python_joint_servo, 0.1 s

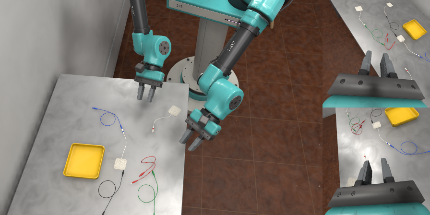R joints -6 56 97 -160 30 -35, 800 -41 82, 82 11 -56, 13 -99 0, 27. L joints -3 59 73 -43 -5 -164, 926 175 123, 78 -30 -55, -36 -93 0, 26. Camera 1313 258 940, -49 -22 -84, -41 91 0
right.servo_j([-0.104, 0.973, 1.699, -2.785, 0.523, -0.612])
right.gripper.move(0.027)
left.servo_j([-0.048, 1.031, 1.272, -0.748, -0.089, -2.865])
left.gripper.move(0.026)

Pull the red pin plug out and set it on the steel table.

left.servo_j([-0.030, 1.011, 1.282, -0.754, -0.087, -2.858])
